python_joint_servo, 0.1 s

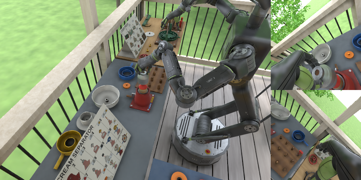R joints 105 55 -89 117 77 -73 50, 478 -177 391, -1 0 -100, 96 26 -1, 96, tips 15 -12 123, 21 106 124, 4 106 125, -13 107 122, -28 104 102. L joints 60 49 -54 114 37 -95 67, 526 249 287, 6 2 -100, -94 -33 -7, 33, tips 15 -19 124, 24 -68 125, 7 -67 125, -10 -43 56, -22 -42 51. Torso joints 450. Base. Camera 248 1006 964, 28 -64 -72, -92 -39 -1
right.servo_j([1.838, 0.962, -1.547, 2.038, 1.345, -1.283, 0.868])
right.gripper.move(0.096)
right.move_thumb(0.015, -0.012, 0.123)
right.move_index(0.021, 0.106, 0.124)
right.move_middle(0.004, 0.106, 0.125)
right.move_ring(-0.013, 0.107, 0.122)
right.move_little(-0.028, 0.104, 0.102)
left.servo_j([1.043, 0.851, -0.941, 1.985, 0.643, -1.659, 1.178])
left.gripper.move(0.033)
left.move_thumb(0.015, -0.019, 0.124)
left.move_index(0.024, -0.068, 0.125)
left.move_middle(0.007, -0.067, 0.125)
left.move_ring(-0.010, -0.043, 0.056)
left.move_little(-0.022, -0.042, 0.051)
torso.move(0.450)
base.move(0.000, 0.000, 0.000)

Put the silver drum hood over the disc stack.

right.servo_j([1.837, 0.962, -1.549, 2.039, 1.343, -1.281, 0.869])
left.servo_j([1.017, 0.853, -0.981, 1.976, 0.610, -1.613, 1.205])
left.gripper.move(0.019)
left.move_thumb(0.015, -0.030, 0.122)
left.move_index(0.023, -0.063, 0.124)
left.move_middle(0.006, -0.062, 0.123)
left.move_little(-0.021, -0.041, 0.052)
torso.move(0.451)
